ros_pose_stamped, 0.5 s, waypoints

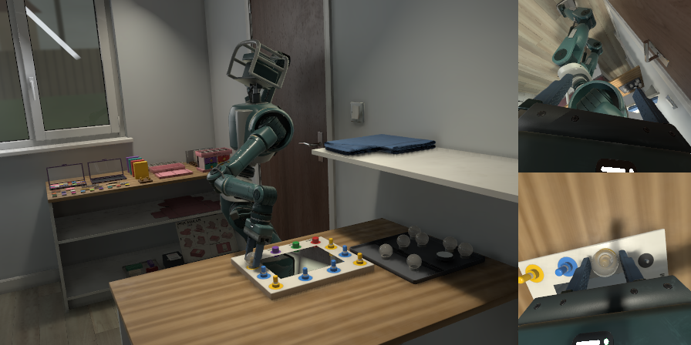R -116 -680 48, -27 -10 -96, -28 96 -2, 51. L 101 362 418, 14 -57 -81, 84 -37 40, 110. Base. Camera -270 -2020 618, 14 97 -21, 99 -15 -6
right_pose: {position: {x: -0.1161, y: -0.6804, z: 0.0482}, orientation: {x: 0.138, y: -0.980, z: 0.030, w: 0.142}}
right_gripper: {position: 0.0512}
left_pose: {position: {x: 0.1013, y: 0.3619, z: 0.4177}, orientation: {x: 0.822, y: 0.480, z: -0.087, w: 0.293}}
left_gripper: {position: 0.1100}
base: {forward: 0.0000, left: 0.0000, turn_left: 0.000}

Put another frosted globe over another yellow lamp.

right_pose: {position: {x: -0.1072, y: -0.6757, z: 0.0655}, orientation: {x: 0.164, y: -0.975, z: 0.024, w: 0.146}}
right_gripper: {position: 0.0542}
left_pose: {position: {x: 0.1008, y: 0.3621, z: 0.4175}, orientation: {x: 0.822, y: 0.480, z: -0.087, w: 0.293}}
base: {forward: 0.0000, left: -0.0002, turn_left: 0.000}
